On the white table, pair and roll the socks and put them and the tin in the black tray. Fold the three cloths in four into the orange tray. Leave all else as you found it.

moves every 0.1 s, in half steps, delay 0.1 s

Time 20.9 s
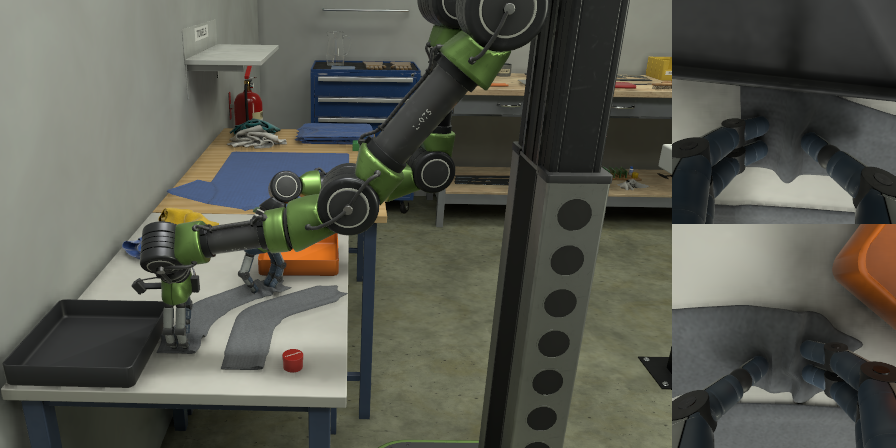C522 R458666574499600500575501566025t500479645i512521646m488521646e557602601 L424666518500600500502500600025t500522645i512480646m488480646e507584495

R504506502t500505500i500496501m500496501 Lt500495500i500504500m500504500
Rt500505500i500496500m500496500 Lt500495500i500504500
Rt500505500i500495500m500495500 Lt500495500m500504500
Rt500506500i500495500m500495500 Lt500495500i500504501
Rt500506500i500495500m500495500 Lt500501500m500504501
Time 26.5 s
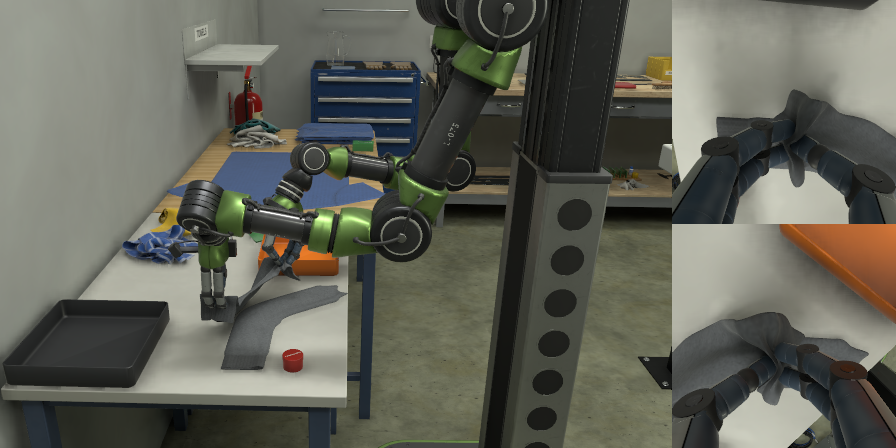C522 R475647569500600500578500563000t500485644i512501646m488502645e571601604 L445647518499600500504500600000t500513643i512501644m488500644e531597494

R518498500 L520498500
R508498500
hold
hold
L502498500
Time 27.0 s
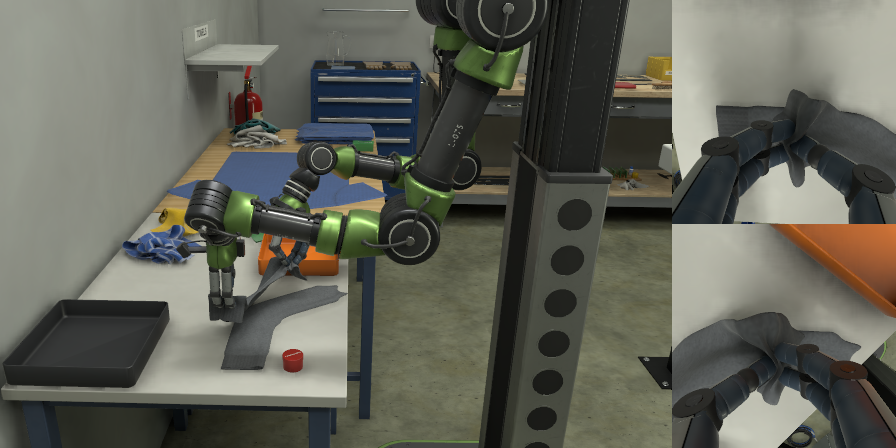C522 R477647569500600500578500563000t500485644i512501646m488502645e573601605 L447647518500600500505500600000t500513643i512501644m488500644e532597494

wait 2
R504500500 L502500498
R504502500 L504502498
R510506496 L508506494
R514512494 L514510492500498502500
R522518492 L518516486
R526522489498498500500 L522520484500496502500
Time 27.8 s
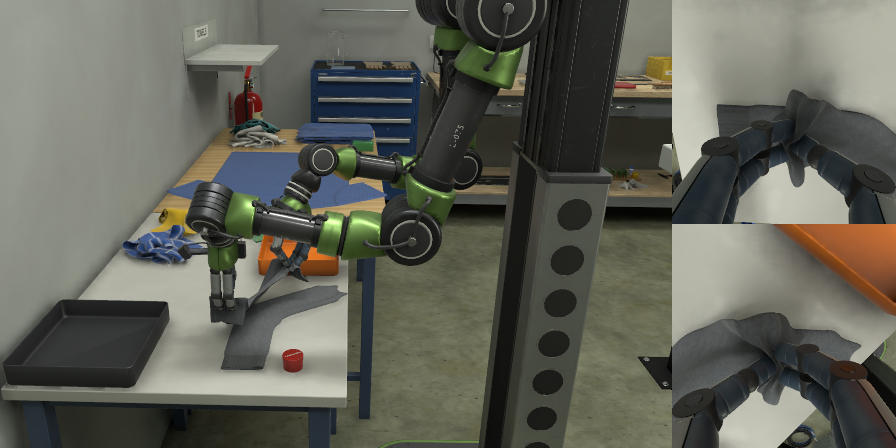C522 R478648569500600500578500563000t500485644i512501646m488502645e574601605 L448648517500600500505500600000t500513643i512501644m488500644e533598494

R528524487 L524524482500496500500
R528524487 L526524481500496500500
R526526487500498500500 L524526482500496500500
R526528487500498500500 L524528484
R524528488 L522528486500498500500
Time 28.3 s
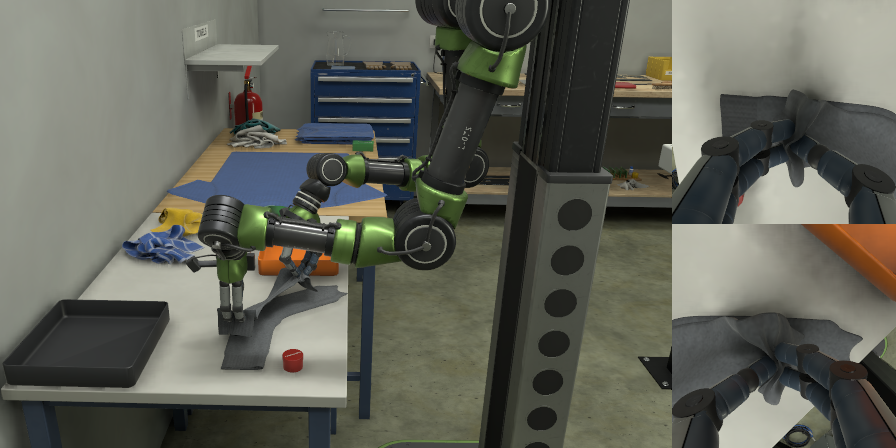C522 R483653566500600500577500564000t500485644i512501646m488502645e578600607 L453653514500600500502500600000t500513643i512501644m488500644e539599493

R522530488500496500500 L522530486500498500500
R518532488 L520532490
R514532488500496500500 L516532494500498500500
R508530490 L514530498
R504528492498498500500 L510528502
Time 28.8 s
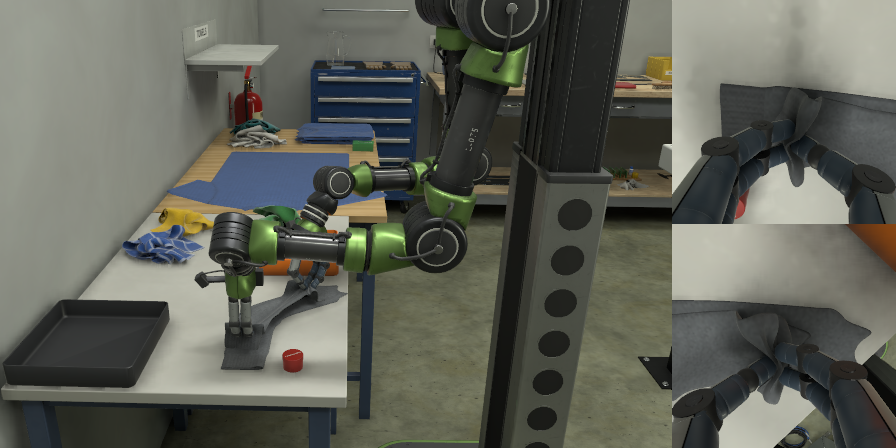C522 R487660564501600500575500566000t500485644i512501646m488502645e579600609 L457660511500600500500500600000t500513643i512501644m488500644e543600492

R502520494498498502500 L506520502
R502512496 L504512502
L502504502
hold
R502500500
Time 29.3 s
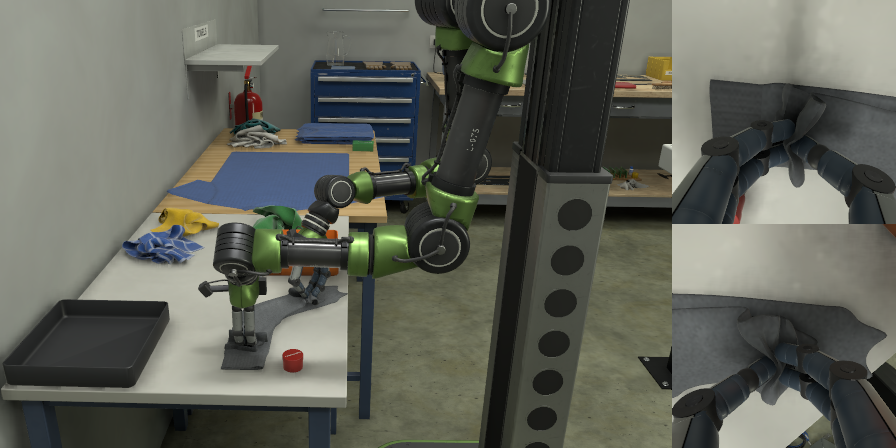C522 R487664562500600499575500567000t500485644i512501646m488502645e579600609 L458664511500600500500500600000t500513643i512501644m488500644e544600492

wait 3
R502500500 L502502500
R502502500
L502504500
hold
L500504500
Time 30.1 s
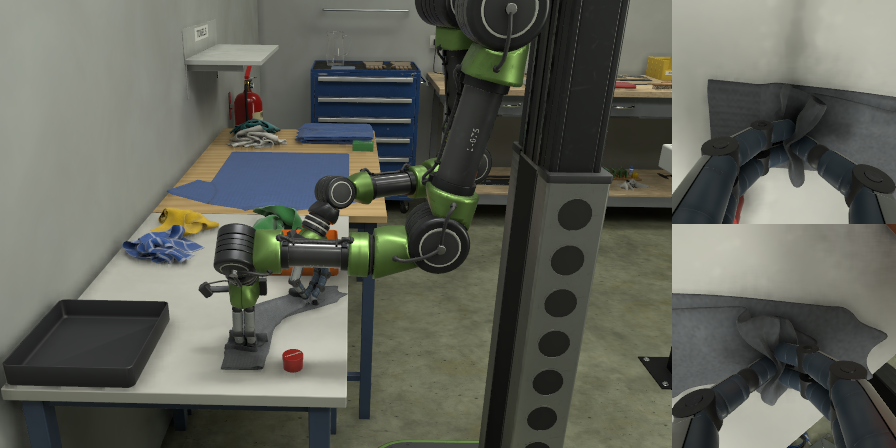C522 R487664562500600499575501567000t500485644i512501646m488502645e579600609 L458664512500600500500500600000t500513643i512501644m488500644e544600492

R500500500
R500502500 L502504500
hold
hold
hold
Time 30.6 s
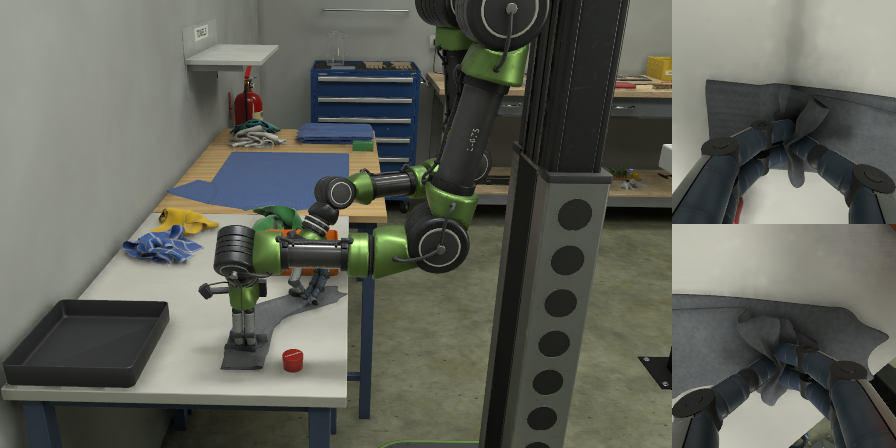C522 R487665562500600499575501567000t500485644i512501646m488502645e579600609 L458665512500600500500500600000t500513643i512501644m488500644e544600492

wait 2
Rt500518491i500490493m500491494 L500500498t500485493i500507495m500508495
R504500502t500499498i500511499m500511500 Lt500503500i500487501m500487501
R506500502t500483501i500524501m500529502 L500500496t500519502i500475502m500475502
R506500504t500478502i500529501m500527502 L502500494t500523502i500468502m500469502
R506498504t500480502i500527501m500525501 L502498492t500521502i500474501m500473501
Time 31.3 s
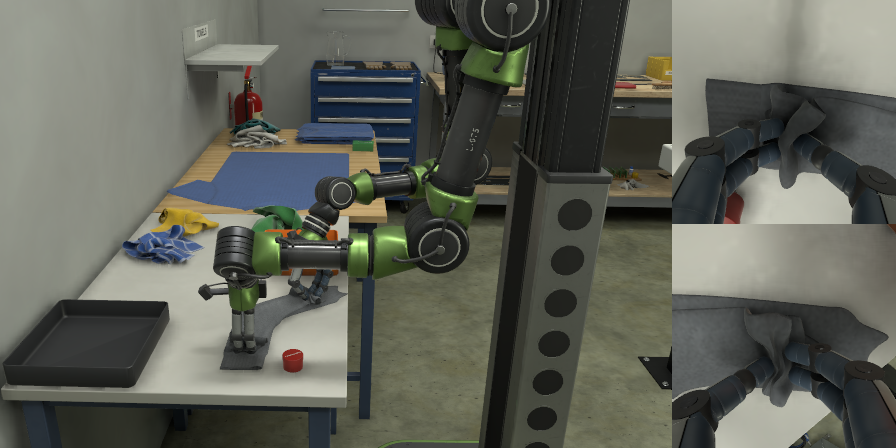C522 R488665563500600499575501567020t500478644i512514646m488517646e579600609 L458665511500600500500500600018t500522644i512486646m488486646e544600492

R508498506t500491501i500519500m500515500 L502498492t500512501i500485501m500479500
R508500506i500513500m500510499 L502500494t500507500i500492500m500485499
R508500506i500508500m500503500 L502500494m500490500
R506500504 L502500494t500503500i500499500m500493500
R506500504t500504499i500497500m500496500 L502502492t500495500i500504500m500504501
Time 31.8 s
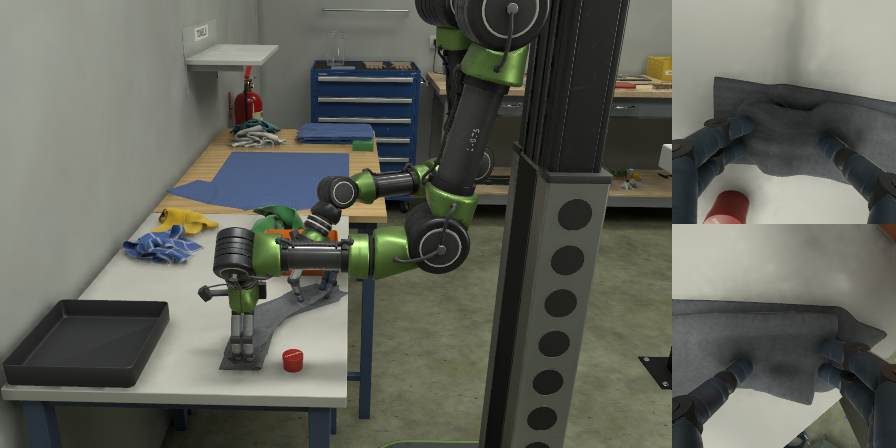C522 R489665564500600499575501567056t500464646i512538646m488536646e581600610 L458665510500600500500500600058t500538645i512466646m488460646e544600492

R506502506t500508499i500492500m500493500 L502502492t500487499i500509499m500513500
R508502506t500511498i500489500m500491499 L502502492t500479496i500514497m500519498
R508504506 L502504492t500480495i500514497m500518497
R508504504 L500504492t500489497m500511498
R506502504t500502500i500497500m500497500 L500502492t500497500i500505500m500505500
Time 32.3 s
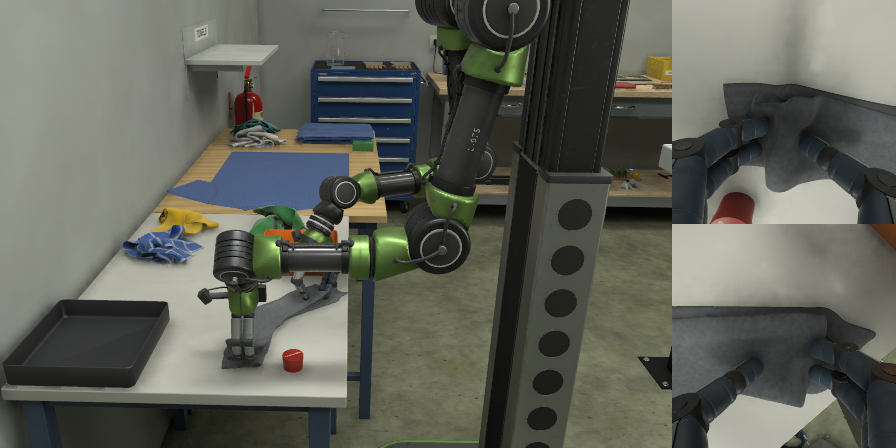C522 R490665565500600499575501567037t500475644i512529646m488527646e582599610 L458666508500600500500500600023t500519642i512480644m488477644e544600491

R506500504t500500501 L500502492t500502502i500501501m500501501
R506500504t500499501 Lt500503502i500499502m500499501
R506502504m500500501 L502502496t500502502i500498502m500499501
Lt500502502m500498502
Ri500501501 L502502498
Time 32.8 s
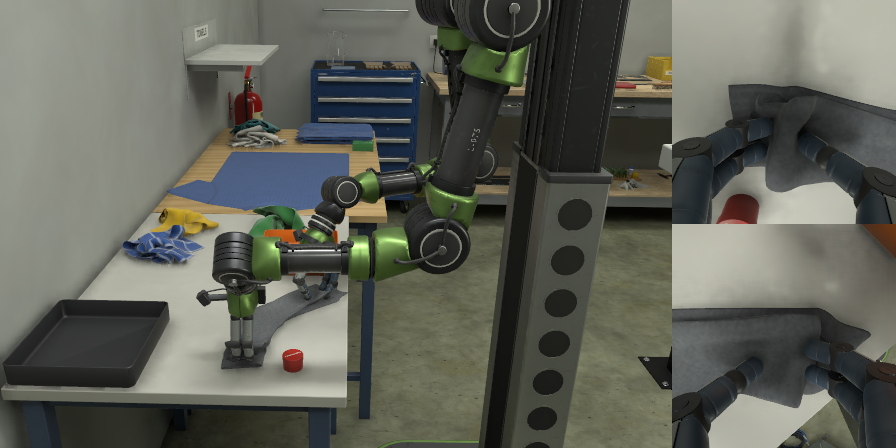C522 R491665565500600499575501567035t500474645i512525645m488525646e583599611 L458666507500600500500500600023t500521644i512482645m488478645e543600491

Lt500502501i500498501m500499501
Li500499501
hold
Li500499501
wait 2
R504502502
hold
R506500502 L502502498
R506498504
R506490506 L502502496
R506478510500498500500 L502502496t500501501
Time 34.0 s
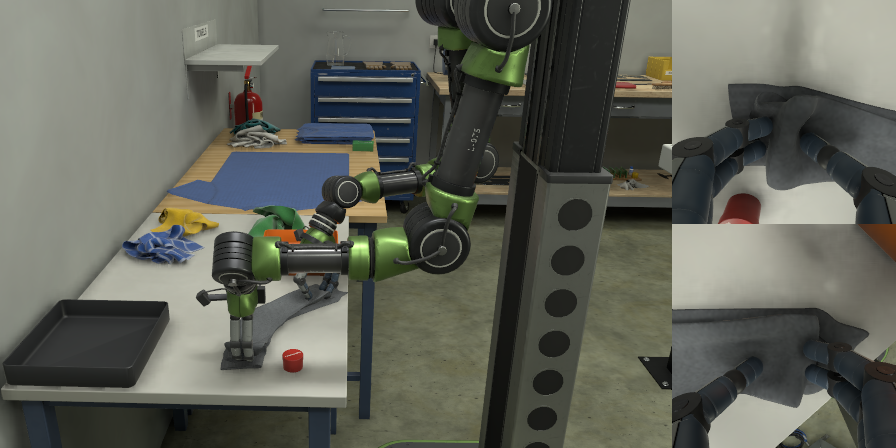C522 R491665566500600499575501567034t500473645i512525646m488525646e584599611 L457666506500600500500500600025t500522644i512482646m488478646e543600491

R504466516500496500500 L502498496
R501454528500494500500t500497500i500502500m500503500 L502492494
R497448542502490500500t500491501i500508500m500509500 L504482492
R493448554502486500500 L504470490500502500500
R489450564502484500500m500506500 L506458486500504500500
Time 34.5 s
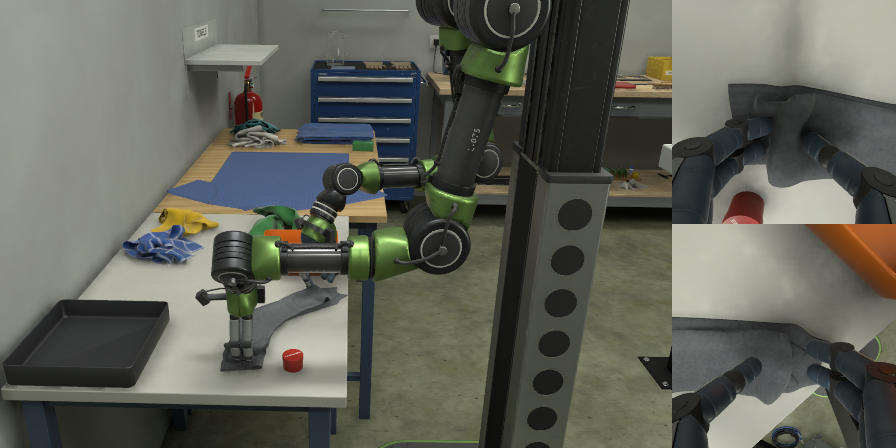C522 R492658570500600499572500569040t500471645i512528646m488528647e586599610 L458665505500600500500500600027t500524645i512481646m488478646e543600491

R487452570500482498500 L508454482500508500500t500501500i500495500m500499500
R485452572500482500500 L510452476500510500500t500510500i500487500m500490500
R485452572500480500500 L509454472500514500500t500511500i500486500m500488500
R485454572502482500500 L511454470500516500500i500489500m500490500
R485454570502482498500 L511454468500516500500
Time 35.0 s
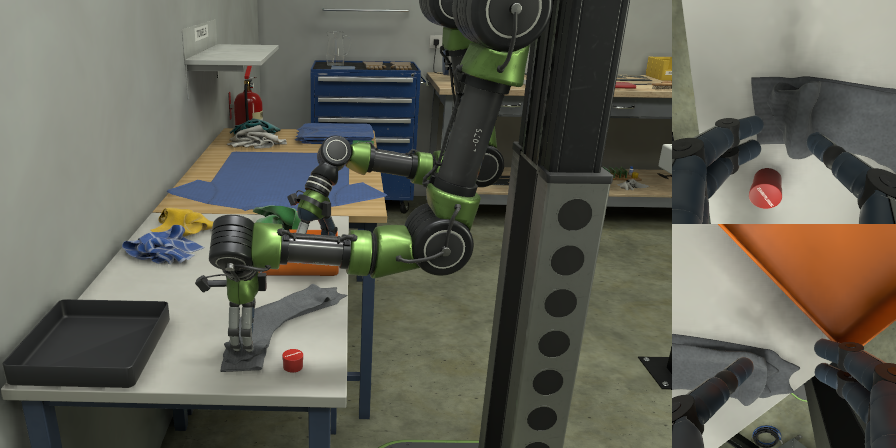C522 R488647586500600499562501579052t500465646i512534646m488534647e585599602 L459654500500600500507500600046t500532646i512470647m488469646e544600490

R487456568502482498500 L511456470500516500500t500502500
R489460562502484500500 L509460472498514500500
R491468550502486500500 L510468478498512498500
R495478534 L508480486
R496486518 L506488492500504500500
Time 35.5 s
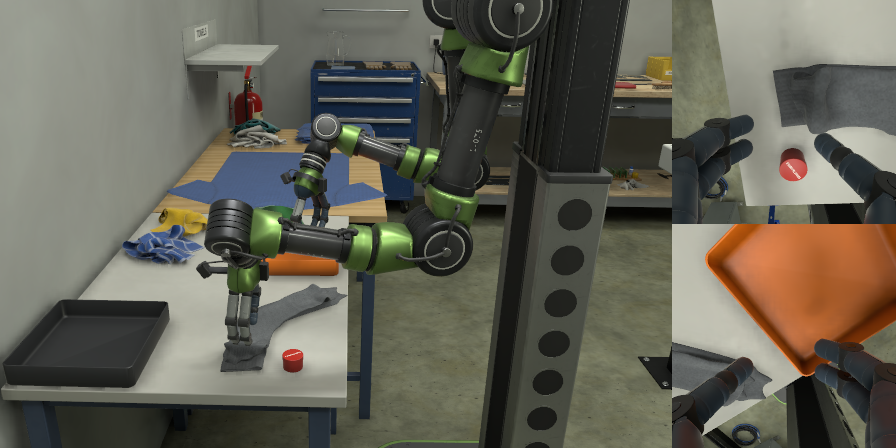C522 R486639599500600500553500585052t500465646i512534646m488534647e578600599 L461647495499600500517500599052t500535645i512466647m488466646e543600489

R500494508 L502494496500502500500
hold
hold
hold
Rt500493500i500507500m500507500 L502500502t500495500i500505500m500505500
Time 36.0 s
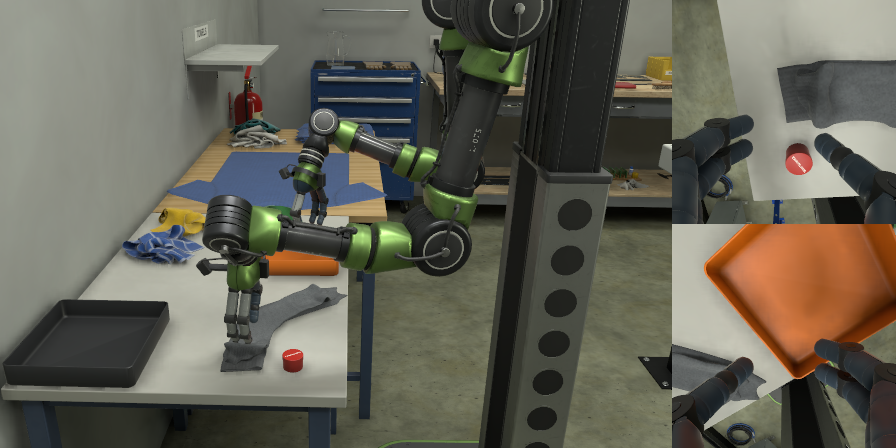C522 R485637601500600501551499586052t500465646i512534646m488534647e576601599 L461645494500600500519500598052t500535645i512466647m488466646e543600489

Rt500485500i500515500m500515500 L500500504498504502500
R500500502t500478500i500522500m500523500 L496502510496512506500t500499500i500501500m500501500
Rt500475500i500524500m500526500 L492504516494520510500t500494498i500505499m500505499
R498500504500502500500t500473499i500523500m500523500 L486504522494526514500t500499500i500501500m500501500
R498500504500504500500t500481499i500515500m500514500 L483506528492532518500t500495499i500504499m500504499
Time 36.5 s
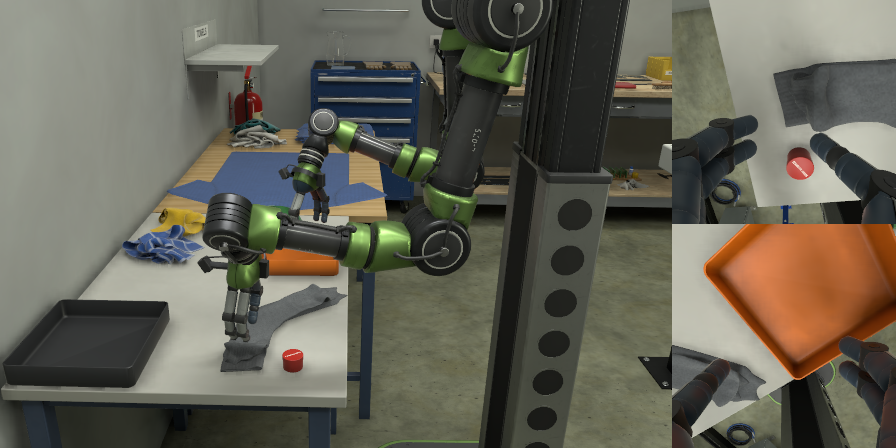C522 R485637601501600501551499586102t500440646i512558647m488559647e576601599 L460646495496600498526503597042t500530645i512471646m488471646e543600489

R498502506i500511500m500511499 L481506528490536520500t500501501i500500501m500500501
R498502506500504500500i500507500 L481506530490538520500
R498502504500504500500 L483506530490538520500
R496500504500504500500 L483506532490538520500
R496500504500504500500 L485504534490538518500
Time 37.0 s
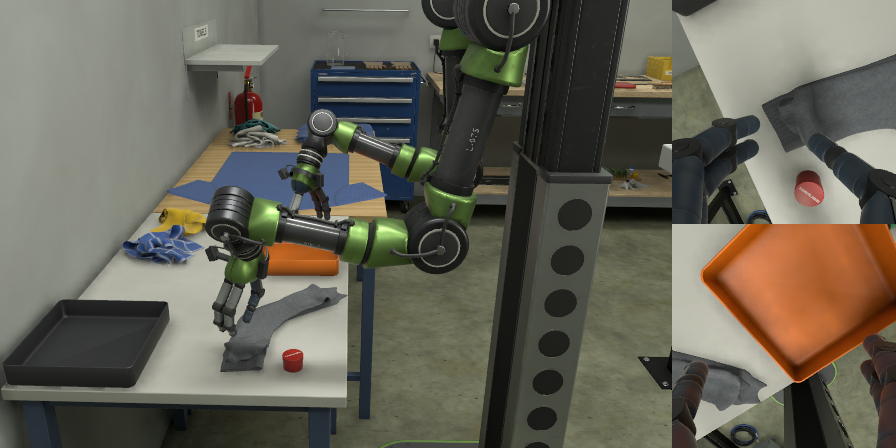C522 R484638602501600501554499584126t500425645i512574647m488574646e576601599 L455647502481598494549515586041t500529646i512471647m488471647e543600491

R496500504500504502500 L487502534492538518500
R498502504500504502500 L489502536492538516500
R498502504500504500500 L491502536492540516500
R498500504500504500500 L491502538490540516500
R498500504500504500500 L491502538490540516500
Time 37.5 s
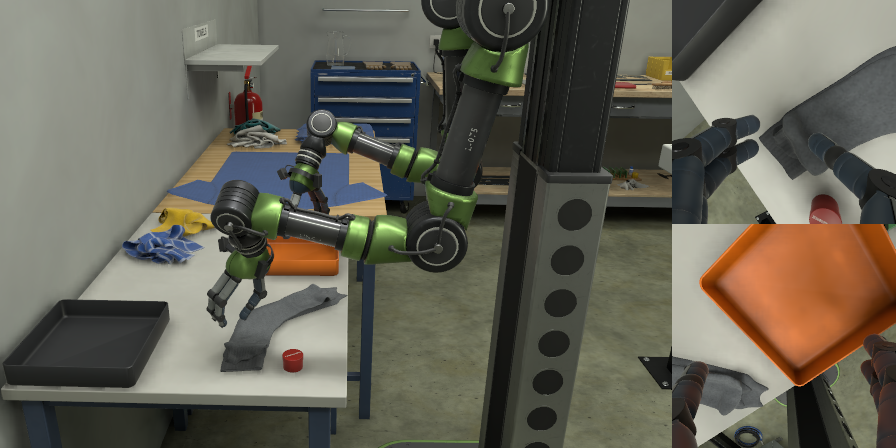C522 R483638603501600501556499583126t500425645i512574647m488574646e575601599 L451648510466594496570529565041t500530646i512471647m488471647e544600493

R498500504500504500500 L491500538492540516500
R498502504500504500500 L493500540492540514500
R498502504500504500500 L497500542492540514500
R498502504500504500500 L499500542492540514500
R498500504500504500500 L501500542492540512500
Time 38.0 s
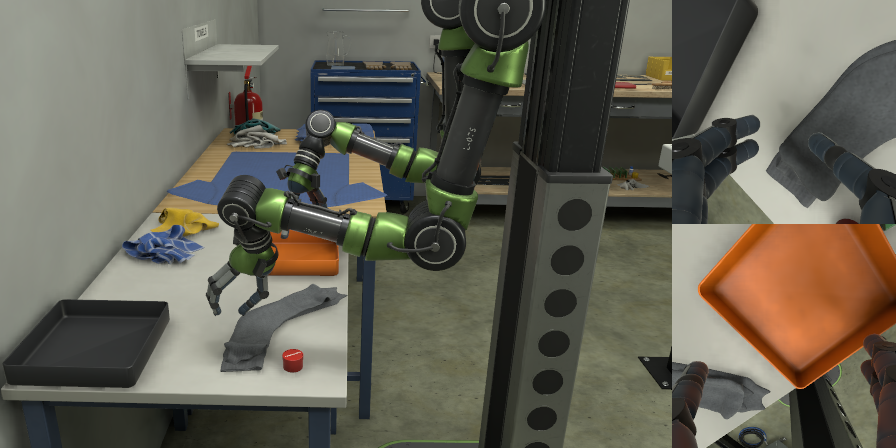C522 R482639604501600501559499581126t500425645i512574647m488574646e575601599 L450649518456590501581539543041t500530646i512471647m488471647e544600495

R498500504500504502500 L503498542492540512500
R496500504500504502500 L503498542492542512500
R498502504500504500500 L503500544492542512500
R498502504500504500500 L505500542492542512500
R498502504500504500500 L507500544490540510500
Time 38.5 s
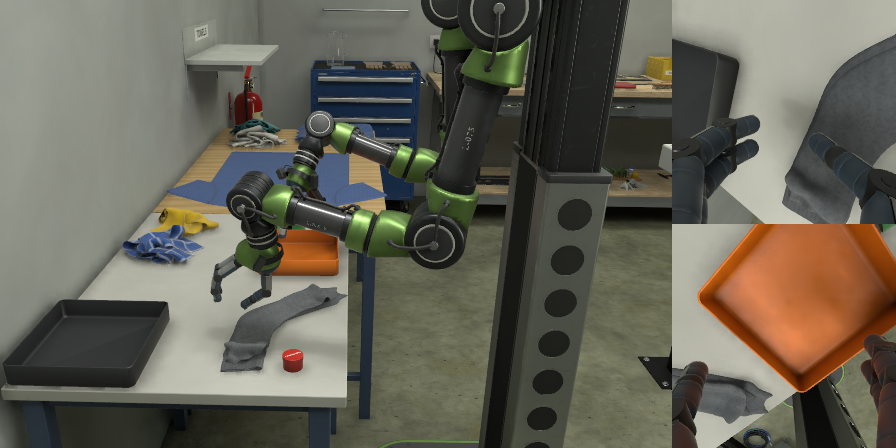C522 R481639605501600500561499579126t500425645i512574647m488574646e574601599 L449649527450586510586549514041t500530646i512471647m488471647e545600496

R498500504500504500500 L511500542490540510500
R498500504500504500500 L513500544490542508500
R498500504500504500500 L515500542492542508500
R498502504500504500500 L517500542492542508500
R496502504500504500500 L517500542492542508500
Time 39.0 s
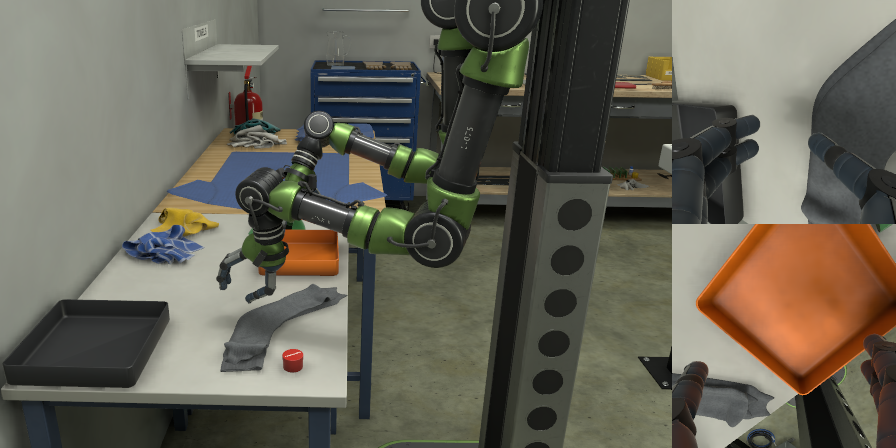C522 R480640606501600500563499577126t500425645i512574647m488574646e573601599 L451649537449583520582554484041t500530646i512471647m488471647e546600497

R496502504500504500500 L517500542490542508500
R496500504500504502500 L519500540490542508500
R498500504500504502500 L521502540490542508500
R498500504500504500500 L525502538490542506500
R498502504500504500500 L527502537490542504500
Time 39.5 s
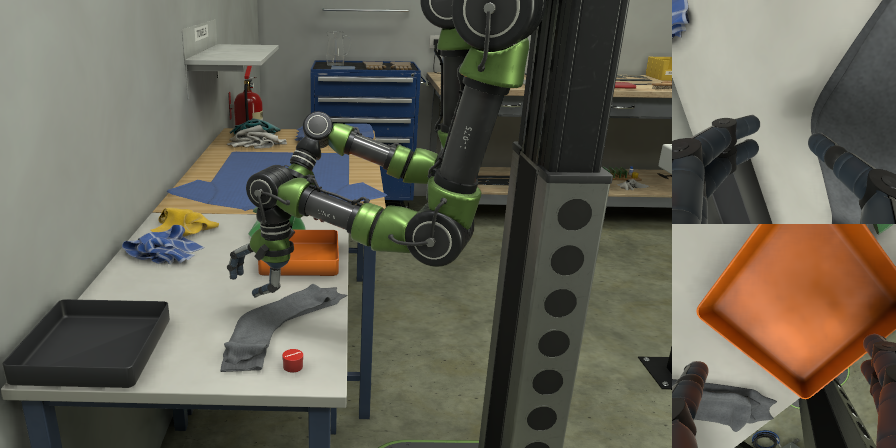C522 R479640607500600500566500575126t500425645i512574647m488574646e573601599 L455649546451582530570557456041t500530646i512471647m488471647e547600499

R498502504500504500500 L527502535490540504500
R498502504500504500500 L527502533488540504500
R498500504500506500500 L529502533488542506500
R498500502 L529502533488542506500
R498500502500504500500 L531504533490542504500
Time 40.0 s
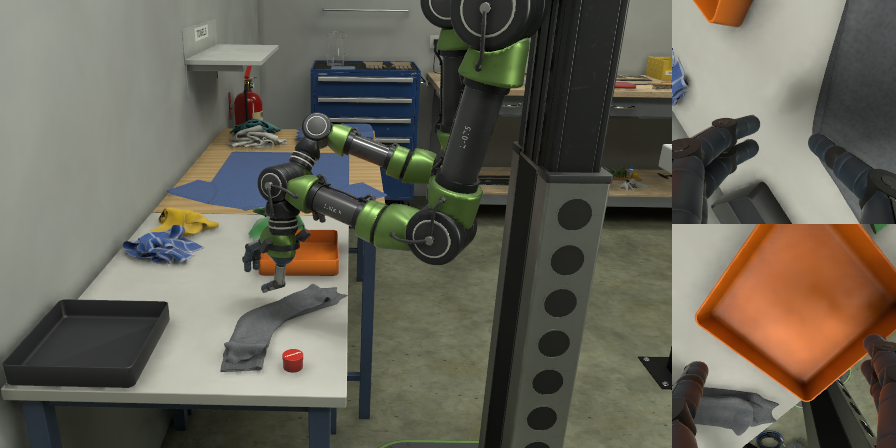C522 R478641608501600500568500573126t500425645i512574647m488574646e572601599 L461650555460584537548554431041t500530646i512471647m488471647e548601500

R496500502500504502500 L531504529488542504500
R496500504 L533504527488542502500
R496500504500504500500 L532504523486540502500
R498500504500504500500 L534502523486540502500
R498502504500504500500 L534502523486540502500
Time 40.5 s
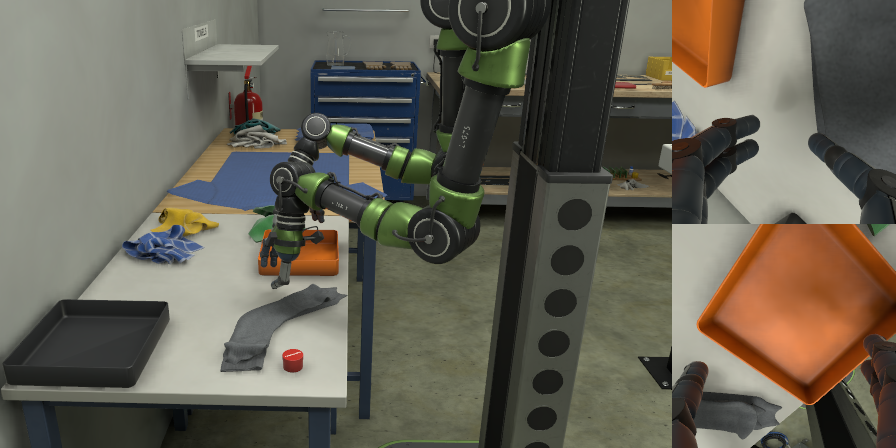C522 R477641609500600500570500571126t500425645i512574647m488574646e572601600 L467651560469586540526548416041t500530646i512471647m488471647e549601501

R498502504500504500500 L534502523486542502500
R498502502500504500500 L534504521486542502500
R498500502500504500500 L534504519486542502500
R498500502500504500500 L534504517486540502500
R498500504500504500500 L534502513484540500500
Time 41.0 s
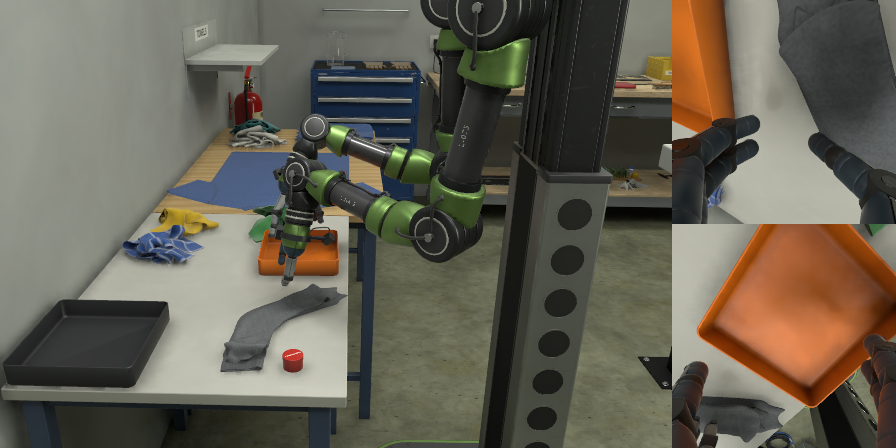C522 R477642610501600500572500569126t500425645i512574647m488574646e571601600 L474652565479590539498539408041t500530646i512471647m488471647e550601502

R498502504500504500500 L534502511482540500500
R498502504502504500500 L536502509482540500500
R498500504502504500500 L536502509482540500500
R498500502500504502500 L534502507484540502500
R498500502500504502500 L534502507484540502500
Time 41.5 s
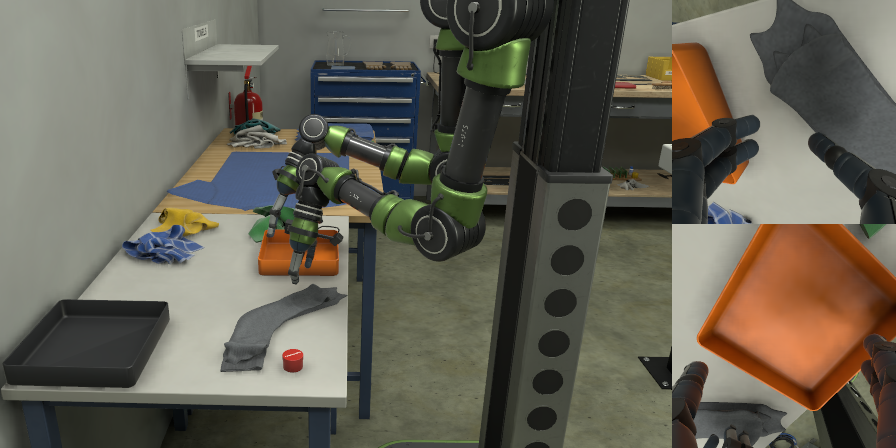C522 R476642611501600500575500567126t500425645i512574647m488574646e570601600 L482653568490595530468526409041t500530646i512471647m488471647e551601503

R498500502500504500500 L534500505482538500500
R498500504500504500500 L534498505480538500500
R496500504500504500500 L530498503480538500500
R496502504500504500500 L530498501480538500500
R496502504500504500500 L530496499480538500500
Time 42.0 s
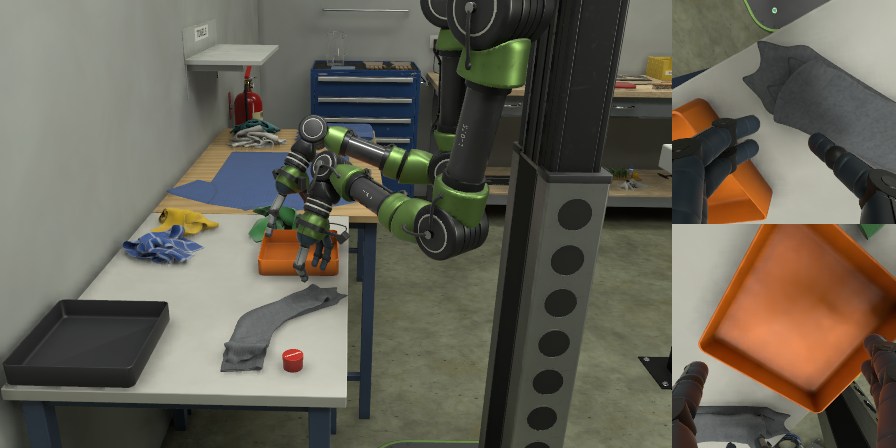C522 R475643612501600500577500564126t500425645i512574647m488574646e570602600 L489653569497598518443513419041t500530646i512471647m488471647e552601503

R498500502500504500500 L530496499478538500500
R498500502500504500500 L530498499480536500500
R498500502500504500500 L530500499480534500500
R498502504500504500500 L526508497484530500500
R498500504500504502500 L520518498486524500500
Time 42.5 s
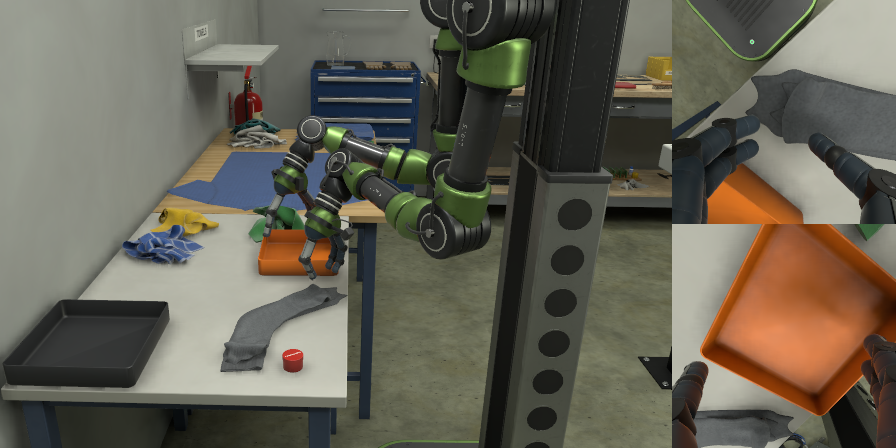C522 R474643613501600500578500562126t500425645i512574647m488574646e569602600 L495653568500600505425503434041t500530646i512471647m488471647e553601504

R498500504500504502500 L512530498
R498500502500504500500 L506538500496508500500
R498500502500504500500 L504540498
R498500502 L502538498
L502526498
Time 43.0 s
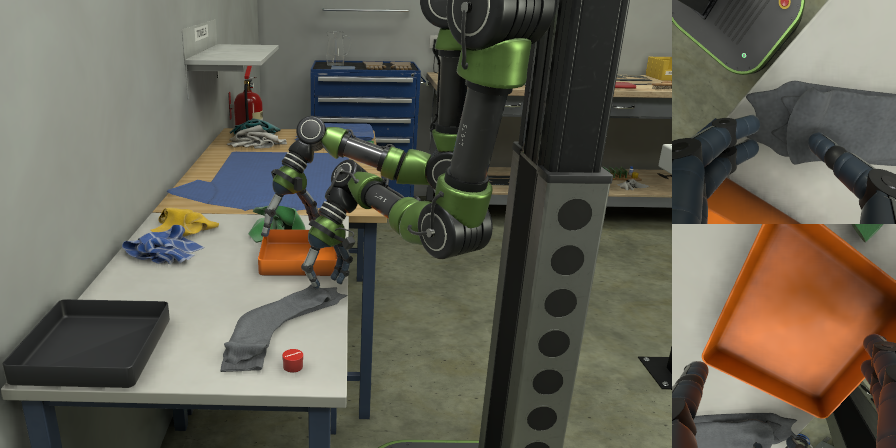C522 R473643614500600499580500560126t500425645i512574647m488574646e569602600 L497661568500600500419500441041t500530646i512471647m488471647e554601504

R500500500502502500500 L502516500
hold
hold
hold
L500502496498500504500
L498504496494500510500
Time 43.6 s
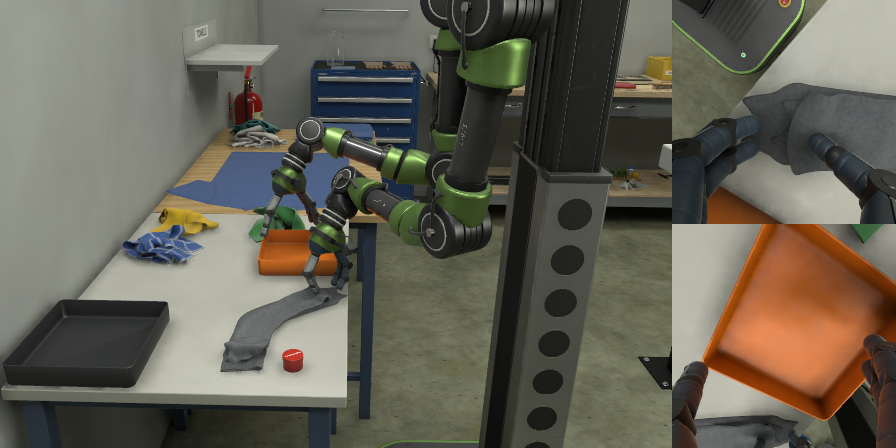C522 R473644614500600500581500559126t500425645i512574647m488574646e569602600 L497663568500600500419500441041t500530646i512471647m488471647e554601504

L496506494490498514500
L496506496490498514500
L498504496494500510500
hold
hold
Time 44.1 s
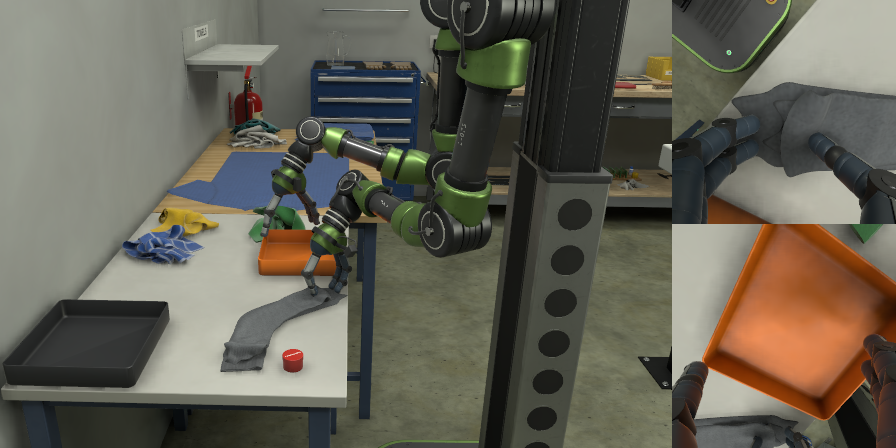C522 R473644614500600500581500559126t500425645i512574647m488574646e569602600 L495664568492600494420490441041t500530646i512471647m488471647e554601505

L502500498
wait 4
L500500498
hold
hold
L502500498
hold
hold
L502500498
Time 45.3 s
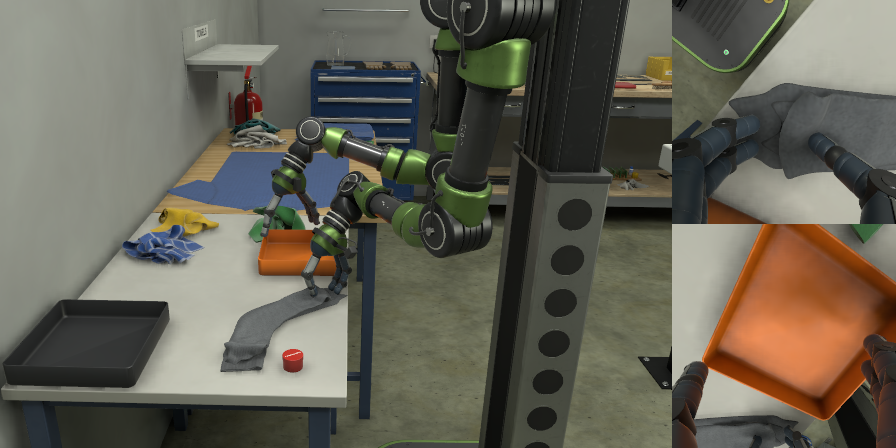C522 R473644614500600500581500559126t500425645i512574647m488574646e569602600 L495664567492599494420490441041t500530646i512471647m488471647e554601505

L502502498
hold
L502502498
L502502498
L500502498
L500502498
L500504498
Li500499500
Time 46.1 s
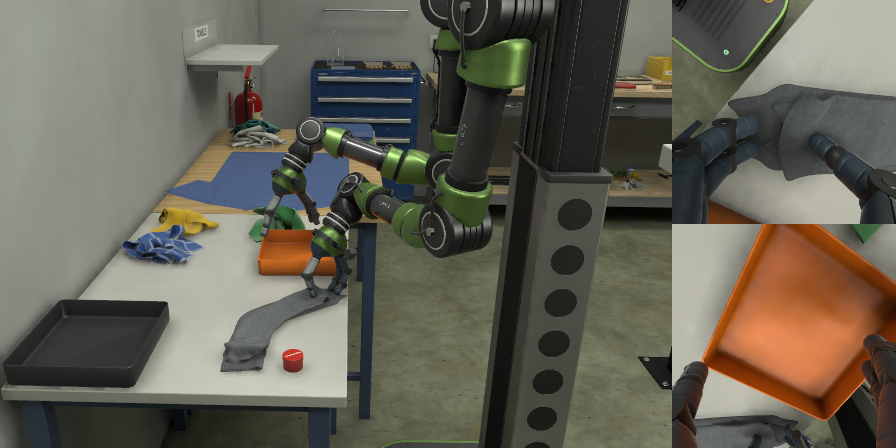C522 R473644614500600500581500559126t500425645i512574647m488574646e569602600 L495665567492600495420490441041t500530646i512472647m488471647e554601505

Li500499499
hold
Lm500499500
Li500499500
Lm500499500
Lt500496500i500503501m500504500
Lt500495500i500504501
Lt500495500m500504500
L502504498t500495500i500504500m500504500
Lt500495500i500505500m500504500
